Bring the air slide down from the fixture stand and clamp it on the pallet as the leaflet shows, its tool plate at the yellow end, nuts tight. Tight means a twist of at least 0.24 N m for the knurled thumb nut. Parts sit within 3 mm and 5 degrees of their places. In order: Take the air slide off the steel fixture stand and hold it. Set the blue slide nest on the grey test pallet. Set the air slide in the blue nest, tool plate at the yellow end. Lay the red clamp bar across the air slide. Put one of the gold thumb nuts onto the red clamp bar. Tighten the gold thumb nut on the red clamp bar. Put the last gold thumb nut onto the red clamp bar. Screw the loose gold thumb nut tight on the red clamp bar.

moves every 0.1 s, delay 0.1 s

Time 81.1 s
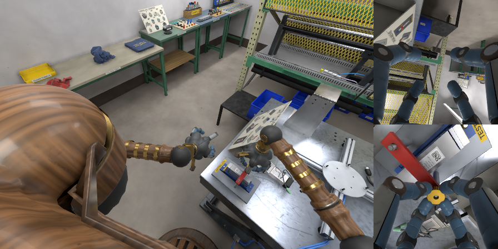C550 R585698338499600500575501567024t500478678i523500678m500522678r479500679e621645242 L527674365547558567429570490072t500546679i546500679m500455678r455500679e390631330

R500497498500550499500
R500498499500550499500e479516499
R500497499501550500500
R500497499501550499500e478514499
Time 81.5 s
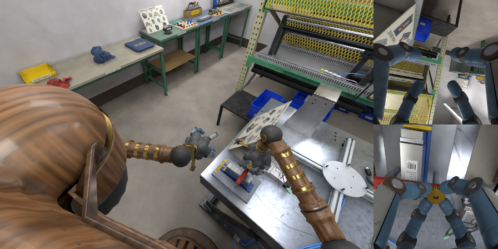C550 R585698338499600500600501496024t500478678i523500678m500522678r479500679e612653241 L527674365547558567429570490072t500546679i546500679m500455678r455500679e391631330

R500498499500550499500
R500498499500547499500t500509495i485501492m499487493r516499491e480510501
R500497498500531499500t500503499i495500498m500496498r506500498
R500497499501510499500t500499500i501500500m500501500r499500500
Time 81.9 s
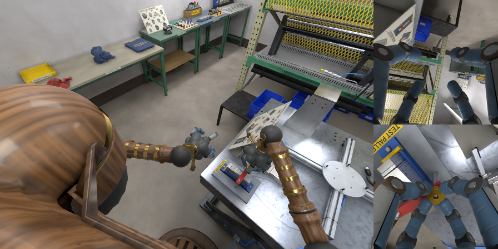C550 R585699338500600499578500437025t500477678i523499678m500522678r479500679e603658240 L527674365547558567429570490072t500546679i546500679m500455678r455500679e391631330

R500497499501481500500t500499500i501500500m500501500r499500500
R501497498500457500500t500498499i502500499m500501499r499500499e522487503
R501498498500448500500t500498499i502500499m500502499r498500499
R501499499500448500500t500496499i504500499m500504499r496500499e526483504
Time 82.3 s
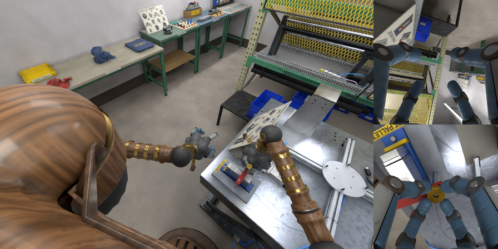C550 R586698339501600500598499482030t500475678i525500678m500524678r476500679e610654241 L527674365547558567429570490072t500546679i546500679m500455678r455500679e391631330

R499499499500449501500t500496500i503500500m500504500
R500499498500450501500t500499500e524480505
R500499498500450501500t500499501i501500501m500502501r497500500
R501499499500450501500i501500501
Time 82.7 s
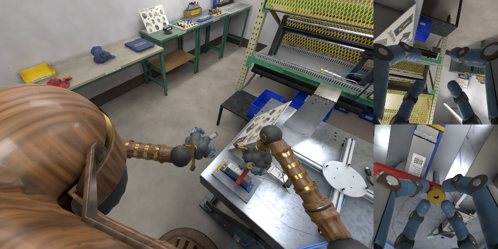C550 R585698339501600500583499556036t500472678i528500678m500528678r472499678e620646242 L527674365547558567429570490072t500546679i546500679m500455678r455500679e391631330

R500499499500450501500t500499501i501500501m500502501e522477507
R501498499500450500500
R501498498500450500500
R500499498499450501500e517476508
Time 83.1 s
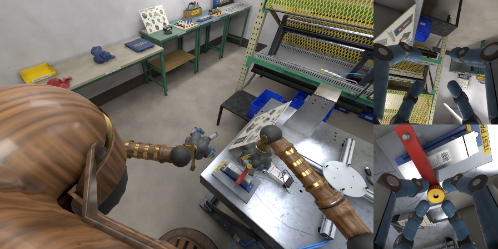C550 R585697339501600500521500598039t500471679i529500679m500529678r471499678e629636244 L527674365547558567429570490072t500546679i546500679m500455678r455500679e391631330

R500499499499450501500
R500499499500450501500
R500499498500450501500t500499500e514476508
R501499498500450500500
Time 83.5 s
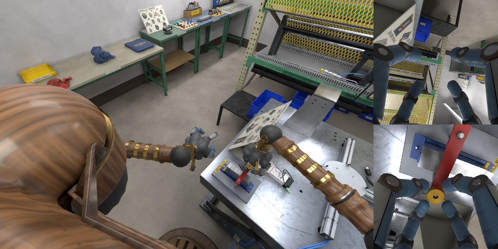C550 R585698339500600500447500585039t500471679i529500679m500529678r471499678e636626247 L527674365547558567429570490072t500546679i546500679m500455678r455500679e391631330

R501499499500449500500
R500499499500449501500e509477509
R500498499500450501500
R500498499500450500500
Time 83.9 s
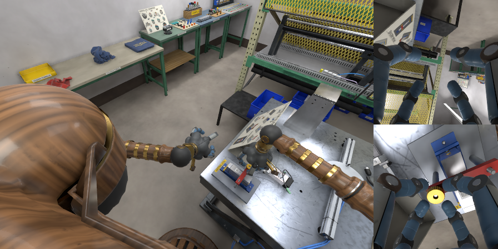C550 R585698339500600500403500524040t500470679i529500679m500530678r471499678e640616251 L527674365547558567429570490072t500546679i546500679m500455678r455500679e390631330

R500499498500450500500e507479508
R501499498500450501500
R501499499500450501500
R500499499500450500500e503481508
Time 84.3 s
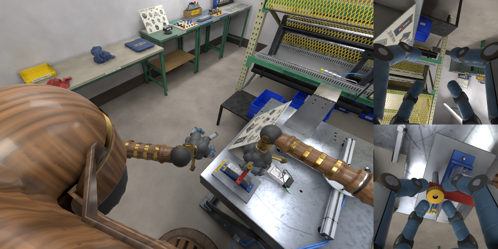C550 R585698339500600500414500450040t500470679i529500679m500530678r471499678e643607254 L527674365547558567429570490072t500546679i546500679m500455678r455500679e390631330

R500499499501451500500
R500499498500452501500t500502500i497500500m500499500r501501500
R500500498500453500500t500507500i495500500m500493500r507501500e502483508
R500500499500454500500t500510500i495500499m500490500r509500500
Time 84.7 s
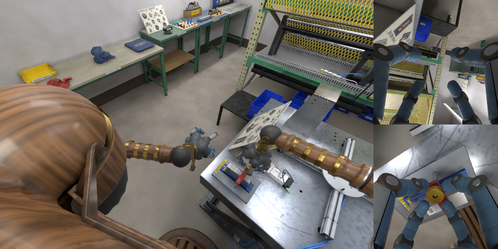C550 R585698339500600500470500405036t500472679i527500679m500528679r472500679e644599257 L527674365547558567429570490072t500546679i546500679m500455678r455500679e390631330

R501499499500468500500t500505500i494500500m500495500r504500500
Rt500499500i495500500m500495500r505500500
Ri495500500m501499499r500500499
R500500498t500507497i495500496m501492496r508500496
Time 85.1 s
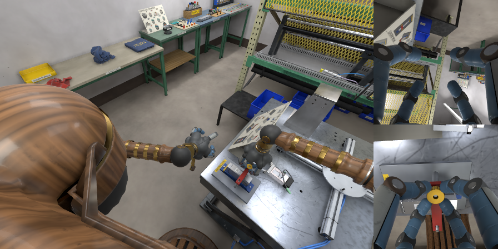C550 R585698339500600500498500400029t500475679i523500680m499524680r476500680e644597258 L527674365547558567429570490072t500546679i546500679m500455678r455500679e391631330

R500500498t500513495i487500492m501484492r516500492
Rt500513494i485501491m501483491r518500491
Rt500511495r516501492
Ri486501493
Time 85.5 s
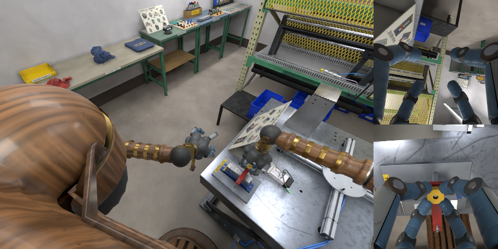C550 R585698339500600500498500400025t500478679i522500678m500522679r478500679e644597258 L527674365547558567429570490072t500546679i546500679m500455678r455500679e390631330

Rr515500492
hold
R500499498t500512494i484501492m500482491r517500491
Rt500514493i482501490m500480489r519500490
R500499498500507500500m500479489r520500489
R500500498500526500500
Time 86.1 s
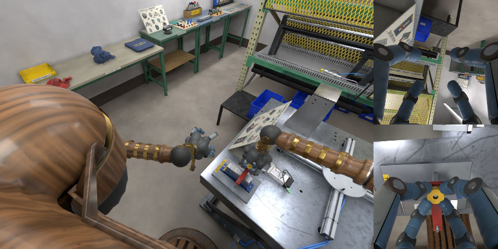C550 R585698339500600500493500400024t500478679i522499678m500522679r478500678e644597258 L527674365547558567429570490072t500546679i546500679m500455678r455500679e390631330

R500500498500541500500t500515492e498513495
R500500498500547500500
R500500498500549500500
R500500498500550500500e497518493
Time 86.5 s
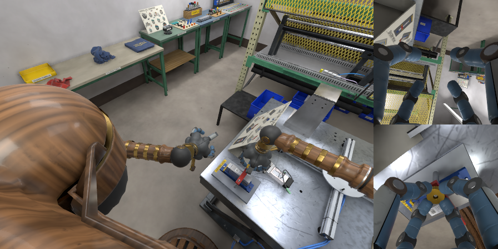C550 R585698339500600500433500426024t500478679i522499678m501522679r478501678e643605255 L527674365547558567429570490072t500546679i546500679m500455678r455500679e390631330

R500500498500551500500
R500500498500551500500
R500500498500551500500i482503490m498479488r520499489e494519494
R500500498500551500500
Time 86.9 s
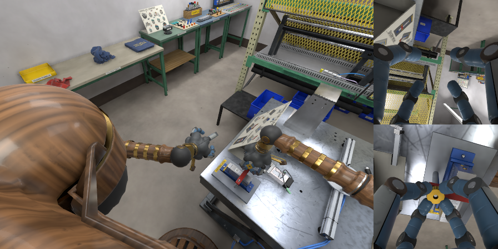C550 R585698339500600500400500493024t500478679i522499678m500522679r478501678e642612252 L527674365547558567429570490072t500546679i546500679m500455678r455500679e390631330

R500500498500551500500
R500500498500550500500
R500500498500550500500e490521494
R500500498500551500500
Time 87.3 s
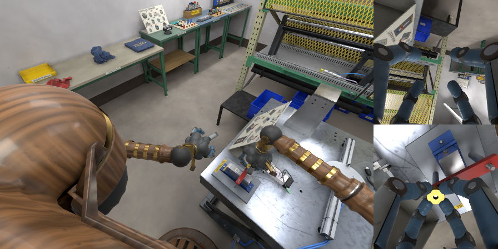C550 R585698339500600500423500564024t500478678i522500678m500522679r478500678e638622248 L527674365547558567429570490072t500546679i546500679m500455678r455500679e390631330

R500499498500551500500
R500500498500551500500e486522495
R500500498500551500500
R500500498500551500500
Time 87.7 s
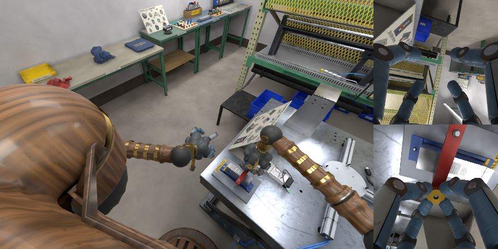C550 R585698339500600500490500599024t500479678i522500678m500522679r478501678e632632245 L527674365547558567429570490072t500546679i546500679m500455678r455500679e390631330

R500500498500551500500t501514492i483503491r520498489e483522496
R500500498500551499500
R500499498500550499500
R500499498500550500500e479521497
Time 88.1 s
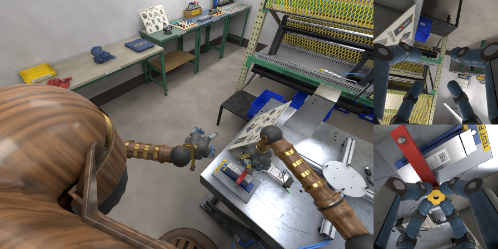C550 R585698338500600500562500579024t500479678i522500678m500522679r478501678e624642243 L527674365547558567429570490072t500546679i546500679m500455678r455500679e391631330

R500500498500551500500
R500500498500551499500e478518498
R500499498500551499500
R500499498500551500500
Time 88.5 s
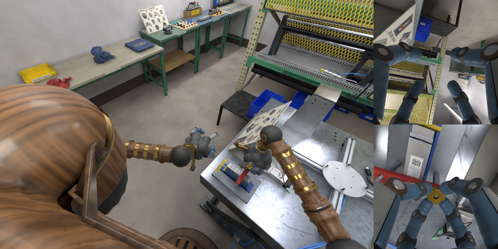C550 R585698339500600500599500513024t500479678i522500678m500523679r478501678e614651241 L527674365547558567429570490072t500546679i546500679m500455678r455500679e391631330

R501499498500550500500e477515499
R500499498500550499500
R500499498500546499500t501510495i488502494m498484492r513498493e481511500
R500499498500530499500t500503498i496501498m499495498r504500498
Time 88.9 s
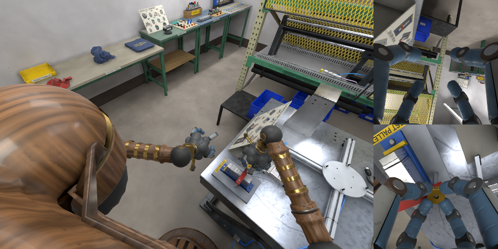C550 R585698339499600500582500443024t500478678i523500678m500522679r479500678e605657240 L527674365547558567429570490072t500546679i546500679m500455678r455500679e391631330

R500499498500507499500t500499500i500501500m500501500r499500500
R501498498500478500500i501501500m500502500r499500500
R501498498500455500500t500499500i501501500m500502500r498500500e522487502
R501499499501448500500t500499499i501500499m500502499r498501499
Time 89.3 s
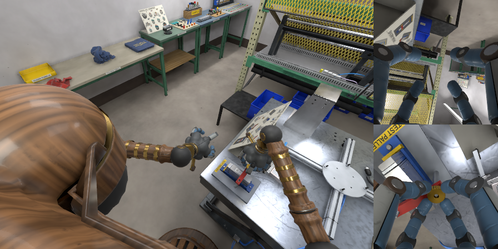C550 R585698339500600500594500465029t500476679i525501679m500525679r477500679e608655241 L527674365547558567429570490072t500546679i546500679m500455678r455500679e391631330

R501499499500448501500t500495499i505499499m500506499r494500499e525482503
R500499499500449501500t500494500m500505500r495500501
R501499499500450500500r495499501e525479505
R500499498500450500500t500498501i501500501
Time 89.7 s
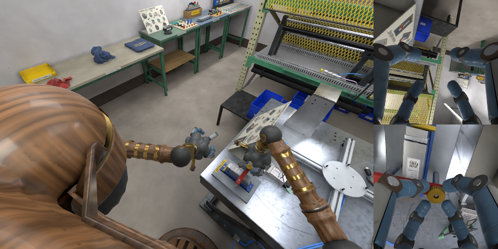C550 R585698339501600500591499541039t500470678i530500678m500529679r472500679e618648242 L527674365547558567429570490072t500546679i546500679m500455678r455500679e391631330

R501498499500450501500
R500498499500450501500e522477507
R501499499500450501500
R501499499499450501500
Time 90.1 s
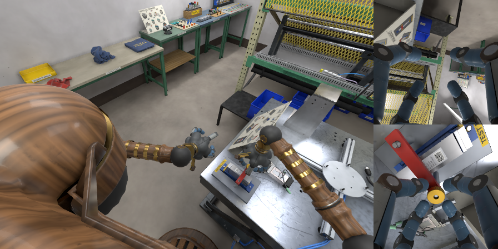C550 R585698339501600500537499593040t500470679i530500679m500530679r470500679e628638244 L527674365547558567429570490072t500546679i546500679m500455678r455500679e391631330

R500499499499450501500e517475508
R500498499500450500500
R501499498500450500500
R500499498500450501500e514477508
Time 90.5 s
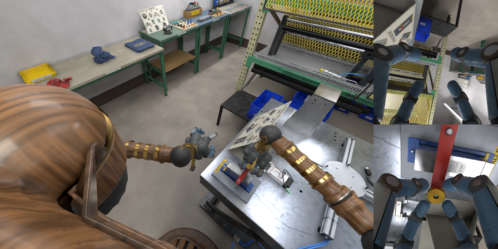C550 R585698338501600500462501593040t500470679i530500679m500530679r470500679e634629247 L527674365547558567429570490072t500546679i546500679m500455678r455500679e391631330

R500499499500450501500
R500499499500450501500
R500499498500450501500e509477508
R501498499500450500500
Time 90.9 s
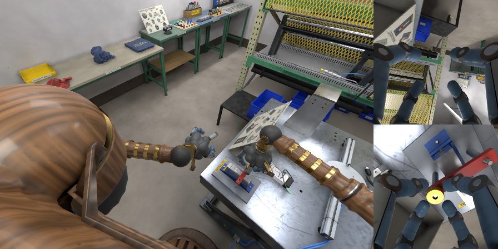C550 R585698338500600500409500540040t500470679i530500679m500530679r470500679e640618250 L527674365547558567429570490072t500546679i546500679m500455678r455500679e390631330

R501498499500450500500
R500499498500450501500e506480508
R500499498500450501500
R501499499500450500500
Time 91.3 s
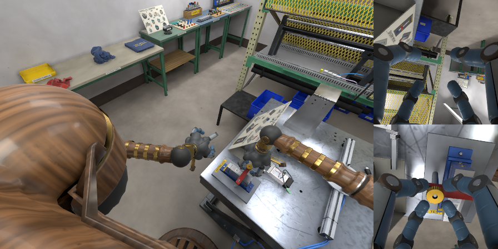C550 R585698338500600500406500466040t500470679i530500679m500530679r470500679e642609253 L527674365547558567429570490072t500546679i546500679m500455678r455500679e390631330

R500499499500450500500e504481508
R500499499501451500500
R500499498500452501500t500503500i497500500m500497500r503500500
R501500498500452501500t500505500i494500500m500495500r508500500e502483507
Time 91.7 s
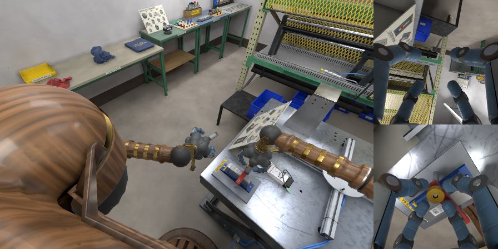C550 R585698338500600500455500411039t500471679i529500679m500529679r470500679e644601256 L527674365547558567429570490072t500546679i546500679m500455678r455500679e390631330

R501500499500454500500t500505500r505500500
R500500499500471500500t500506500i494500500m500495500r505500500
R500499498500490500500t500505500i494500500m500495500r505500500
Rt500501499i498499499m500497499r502500499
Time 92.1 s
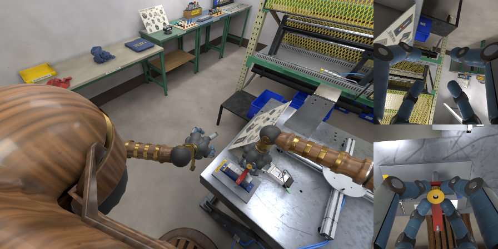C550 R585698339500600500498500400028t500476680i524501680m500524679r476500680e644596259 L527674365547558567429570490072t500546679i546500679m500455678r455500679e390631330

Rt500505496i491499495m500493496r508500495
R500500498500502500500t500511494i485499491m500486492r515501491
R500499499500518500500t500514492i481500489m500483490r519501489
R500499498500537500500t500517491i476500486m500479488r524501486
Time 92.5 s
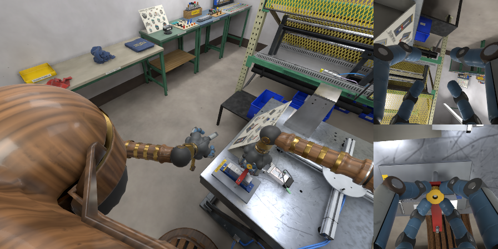C550 R585698338500600500487500401025t500477678i522500679m501522678r477500678e644598258 L527674365547558567429570490072t500546679i546500679m500455678r455500679e390631330

R500499498501546500500t500521488i470501481m499473483r529499482e498515494
R500498498501548500500t500523486i467501478m499470480r532499479
R500498498500549500500m498470481
R500498498500550500500i468501479e496518494
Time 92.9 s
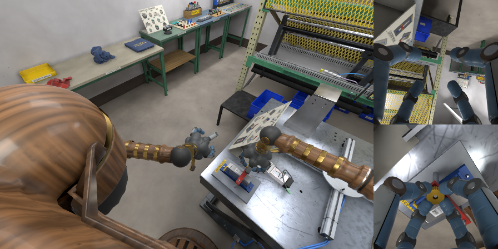C550 R585699338500600500425500434023t500478678i521499678m501521677r478501678e643606255 L527674365547558567429570490072t500546679i546500679m500455678r455500679e390631330

R500498498500551500500m498471481r532498480
R500498498500550500500
R500498498500550500500e494519494
R500498498500550500500
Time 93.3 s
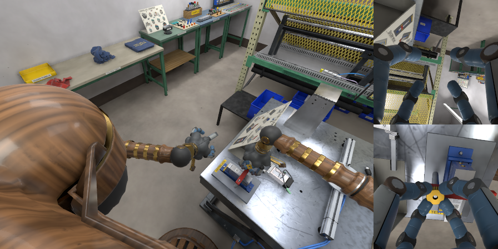C550 R585699338500600500400500505023t500478678i521500678m501521677r478500678e641614251 L527674365547558567429570490072t500546679i546500679m500455678r455500679e390631330

R500498498500550500500
R500498498500551500500e491520494
R500498498500551500500t500522487i469502479r532497479
R500498498500550500500
